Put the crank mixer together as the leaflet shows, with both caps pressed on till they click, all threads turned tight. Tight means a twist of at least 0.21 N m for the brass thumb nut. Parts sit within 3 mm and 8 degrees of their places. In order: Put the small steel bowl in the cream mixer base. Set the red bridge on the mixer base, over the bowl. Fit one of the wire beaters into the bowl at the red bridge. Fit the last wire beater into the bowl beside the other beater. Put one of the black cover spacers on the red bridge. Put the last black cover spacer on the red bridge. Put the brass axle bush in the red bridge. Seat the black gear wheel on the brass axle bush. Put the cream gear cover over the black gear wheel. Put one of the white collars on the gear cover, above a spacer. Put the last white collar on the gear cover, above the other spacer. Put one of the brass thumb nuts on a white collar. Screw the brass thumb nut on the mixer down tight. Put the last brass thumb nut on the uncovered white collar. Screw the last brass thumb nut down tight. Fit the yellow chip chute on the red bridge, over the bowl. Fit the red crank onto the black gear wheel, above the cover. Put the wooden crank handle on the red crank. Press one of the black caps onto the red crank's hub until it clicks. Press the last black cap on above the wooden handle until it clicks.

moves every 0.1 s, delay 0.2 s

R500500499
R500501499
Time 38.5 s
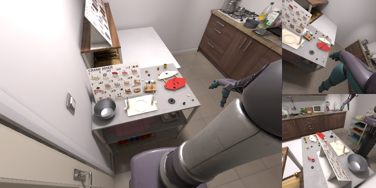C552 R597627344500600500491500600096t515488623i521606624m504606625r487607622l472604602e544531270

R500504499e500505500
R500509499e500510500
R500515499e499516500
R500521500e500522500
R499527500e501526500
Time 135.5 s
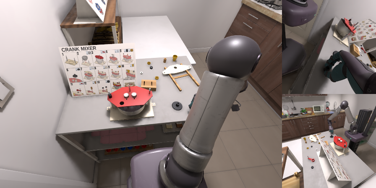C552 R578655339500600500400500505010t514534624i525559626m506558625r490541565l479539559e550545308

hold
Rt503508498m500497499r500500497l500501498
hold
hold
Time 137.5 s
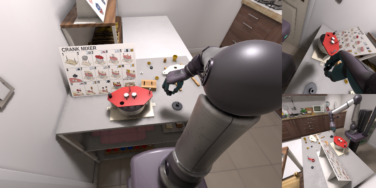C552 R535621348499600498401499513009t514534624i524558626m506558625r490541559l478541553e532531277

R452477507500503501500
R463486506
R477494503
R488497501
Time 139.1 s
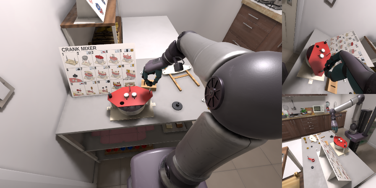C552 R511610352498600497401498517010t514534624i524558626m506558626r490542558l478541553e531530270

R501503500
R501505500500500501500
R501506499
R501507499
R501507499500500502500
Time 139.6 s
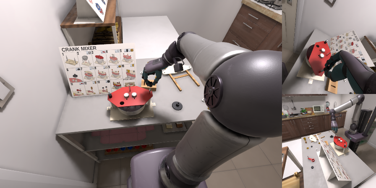C552 R511611353498600497401498517010t514534624i524558626m506558626r490542558l478541553e531530271

R500507499
R500507499
R500507499500500501500
R501507499
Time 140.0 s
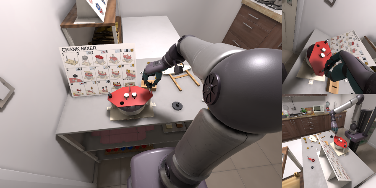C552 R511613353496600497401496517010t514534624i524558626m506558626r490542558l478541553e531531272

R501507499
R501507499
R501507499
R500507499
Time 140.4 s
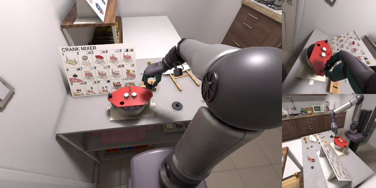C552 R511616353495600497401496517010t514534624i524558626m506558626r490542558l478541553e531531273

R500507500
R500507499
R501507499
R501507499
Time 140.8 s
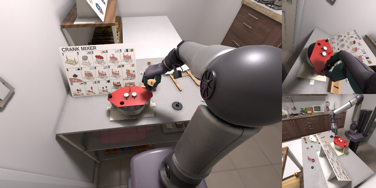C552 R511618353495600497402496517010t514534624i524558626m506558626r490542558l478541553e531531274

R501507499
R501507499
R501507499
R501507499
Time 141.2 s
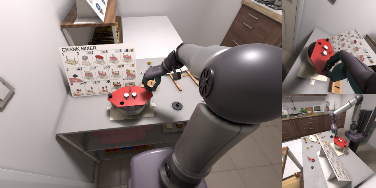C552 R511620353495600497402496517010t514534624i524558626m506558626r490542558l478541553e531531275

R500507499
R500507499
R500507499
R501507499
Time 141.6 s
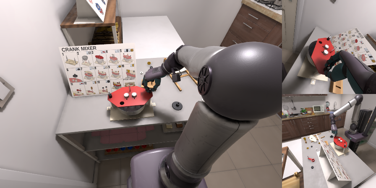C552 R511623353495600497401496517010t514534624i524558626m506558626r490542558l478541553e531531276

R501507499
R501507499
R501506499t501504499i499496498m500499499
Rt500501500i500499500m500499500
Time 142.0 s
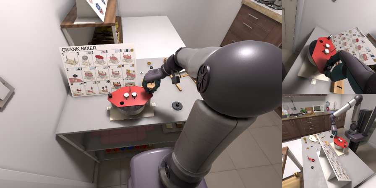C552 R511625353495600497402496517010t514534624i524558626m506558626r490542558l478541553e531531278

Rt500498500i500502500m500502500
Rt500496500i500504500m500505500
Rt501493500i500510499m500509500r500500502l500500502
Ri499508499r500498503l500499504
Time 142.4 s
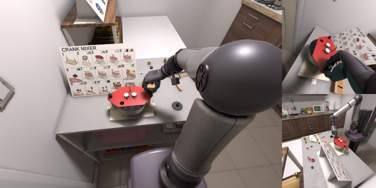C552 R511626352495600497402496517012t514532625i524560627m506559626r490542558l478541553e531531278

Rt501498500i500504500m500503500r500497504
Rr500498504l500500503
Ri500498500r500500502l500500502
Rr500500502
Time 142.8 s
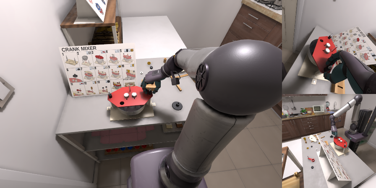C552 R511627352495600497402496517025t515527625i524568626m506567626r490540562l478540557e531531278

Rr500500502
Rr500500502l501500501
hold
Rr500501501
Rl500499501
R500493499
R500481499
R502471499
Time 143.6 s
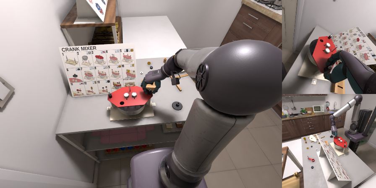C552 R511627352495600497402496517024t515528625i524566626m506566625r490540566l479540559e531531278

R506466498
R515470497501501501500
R528479496501502500500
R538496496
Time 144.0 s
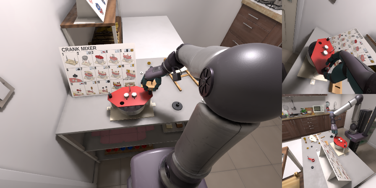C552 R512620352495600497401496517024t515528625i524566626m506566625r490540566l478539560e531531275

R543516496500502499500
R545534497500502499500
R546546497500502499500e501505533
R544547497e501507536
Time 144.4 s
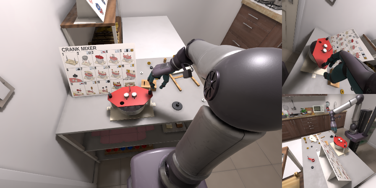C552 R521616352495600498402496519024t515528625i524566626m506566625r490540566l478539560e532531273

R537541498500502500500
R526529498
R515517498
hold
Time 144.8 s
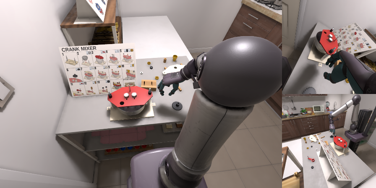C552 R534630350496600498402496520024t515528625i524566626m506566625r490540566l478539560e532532283

hold
hold
hold
hold
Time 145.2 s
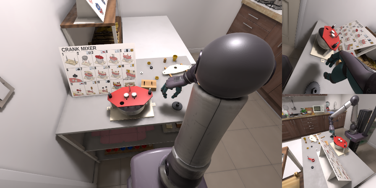C552 R538635350496600498402496521024t515528625i524566626m506566625r490540566l478539560e533533287

Rt500496500i500506501m500496498
Rt500484502i498519502m499484486
Rt500471501i496529501m499477466
Rt501469499i493532497m500482456
Rt500474496i494522496m501493468
Ri495511497m501499485
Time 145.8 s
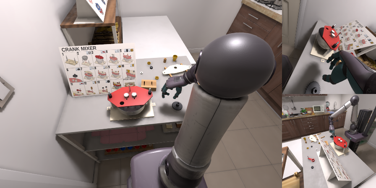C552 R538635350496600498402496521038t515514627i522584628m505550610r490540566l478539560e533533287

Rt500493498m501500495
Rm500501496
Rm500501496
Rm500501498
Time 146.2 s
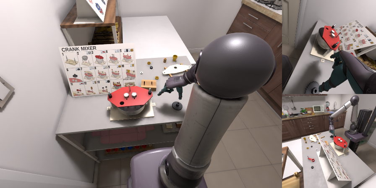C552 R538635350496600498402496521070t515489623i515605624m506542578r490540566l478539560e533533287

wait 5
R502500499t500502501i500499501
R507501499t500515501i500489501
R514502499t500517499i500489501
R523505498501501499500i500485496
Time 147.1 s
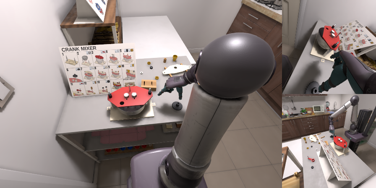C552 R538635350496600498402496521070t515489623i515604624m506544575r490540566l478539560e533533287

R531507497t500508493i500487488
R537509496501502499500t501510487i501486483
R541509496500502499500t501510485i501489487
R544510496500502499500t501511489i501490494
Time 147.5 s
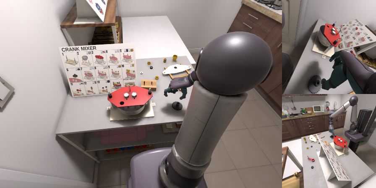C552 R545636350496600499403497522041t515507620i515584617m506544575r490540566l478539560e534534289

R545510497500502499500t501512494i501491498
R544510497501502499500t499503498i500499499m500500499l501500499
R544510497501502499500t500503500i500496500m500500499l501500500
R544510496501502499500i500498500m500499500
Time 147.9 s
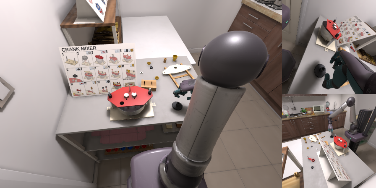C552 R558639349497600499403497524021t517522607i517571608m506544574r490540566l478539560e538536295

R544510496500502499500t501502500m500500501
R544510496500502499500t501503500
R544510496500502499500t500502499i500497499m500500499e519514520
R544511496501502498500t500502500i500499500m500500499
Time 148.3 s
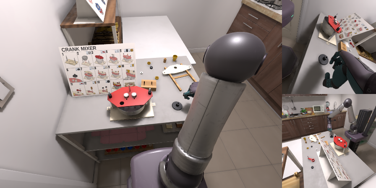C552 R572643348498600500404498526019t517523607i517569608m506543574r490540566l479539560e544539301

R544511496t500501499i500498499
R543513496501502498500t500501500i500501501m500500501
R542514496500502499500
R538515496500502499500
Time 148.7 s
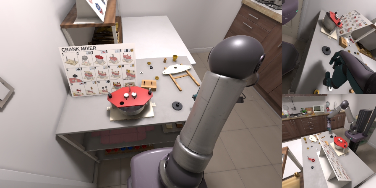C552 R586646346499600500404499528015t517525606i517567607m506543574r490540566l479539560e550544306

R534514497
R527512497
R519509498
R511505498
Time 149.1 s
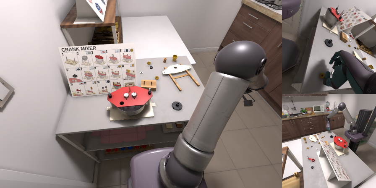C552 R597651345500600500405500530015t517526606i517568608m506543575r490540566l479539560e558549311

hold
hold
R501500498500501500500
hold
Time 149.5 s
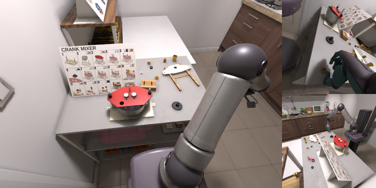C552 R601653345500600500405500530015t517526606i517568608m506543575r490540566l479539560e562552312

R500499499
hold
R499500499
R498505499
R498511499e500505506
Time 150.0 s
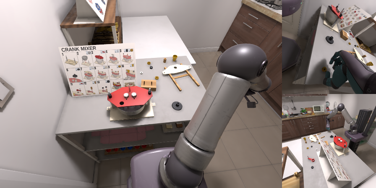C552 R601653345500600500405500531015t517526606i517568608m506543575r490540566l479539560e562552312

R498516499
R498518499
R499517499
R499514499
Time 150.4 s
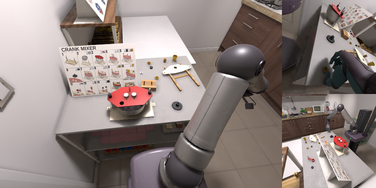C552 R601656345500600500405500531015t517526606i517568608m506543575r490540566l479539560e562553313

R499509499
hold
hold
R500500499
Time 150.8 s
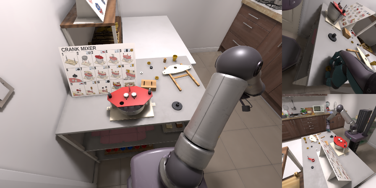C552 R601660345500600500405500531015t517526606i517568608m506543575r490540566l479539560e564555315

Rt501505500i501495500
hold
Ri500495500
Ri500495500
Rt500501500i500495500
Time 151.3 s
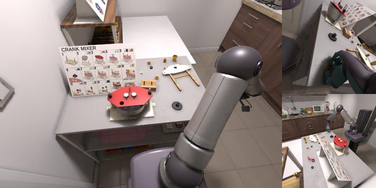C552 R601661345500600500405500531010t517529606i518565608m506543575r490540566l479539560e564555315

Rt500501500i501495500
Rt500499499i500499499
Rt500502498i500498498m500500498r500500499l500500499
Rt500503498i500497498m500500497r500500497l500500497
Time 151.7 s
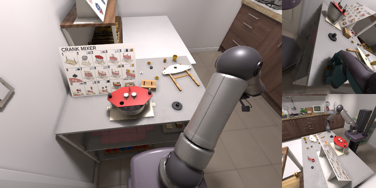C552 R601661345500600500405500531007t518530607i518561608m506543575r490540566l479539560e564555315

Rm500500497
Rt500504499i501495498m500500497r500500497
Rm500500497r500500497l501501498
Rm500500497l501501498
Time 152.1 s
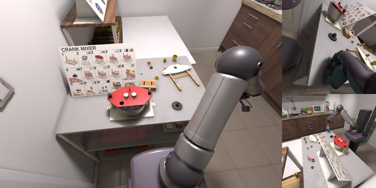C552 R601661345500600500405500531005t518532605i518560607m506543572r490540563l479539557e564555315

Rm500500497r500500497l501501498
Rm500500497r500500497l500500498
hold
Rm500500497r500501497l500500498
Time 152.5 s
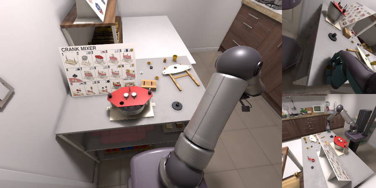C552 R601661345500600500405500531005t518532606i518560608m506543568r490540561l479540555e564555315

R499499499
R498499499
Rm500501498r499501499l500501499
hold
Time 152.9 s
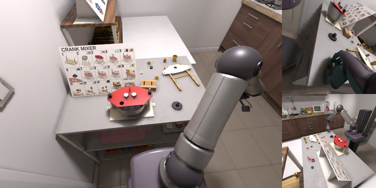C552 R601661345500600500405500531005t518533606i518560608m506543565r490541557l479540552e564555315

hold
Rm500501499r500502499l500501499
hold
hold
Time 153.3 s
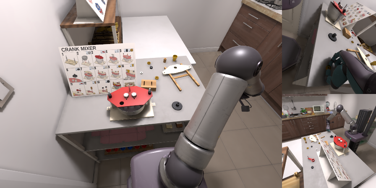C552 R600661345500600500405500531005t518533606i518560608m506544563r490542557l478541552e564555315

R496489499
R490478499
R474465501
R459459502500501500500
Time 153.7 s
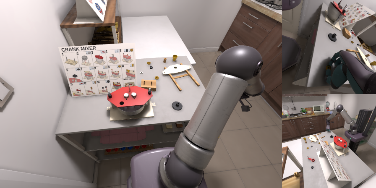C552 R600659345500600500405500531005t518533606i518560608m506545562r490543556l478542551e563555315

R445458504e456466471
R437460504500502500500e454467467
R433463505500502500500
R431465505500502501500
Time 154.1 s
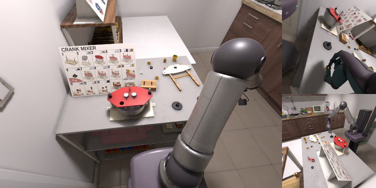C552 R588648347501600500405500532005t518533606i518560608m506545562r490543556l478542551e554546308

R430467505500502501500
R429469504500502501500
R429470504500502500500
R429471504500502500500
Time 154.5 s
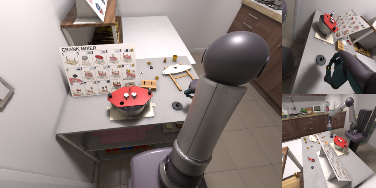C552 R567637349500600500406500534005t518533606i518560608m506545562r490543556l478542551e541537297

R429471505500502500500
R429471505500502501500
R429471505500502501500
R428471505501503501500
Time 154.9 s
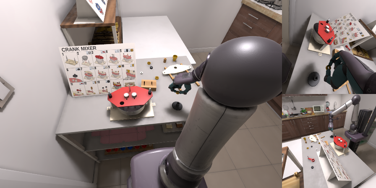C552 R545628351501600500407501536005t518533606i518560608m506545562r490543556l478542551e533532282

R428473505
R427475504
R426480504500502500500
R425485504500502501500
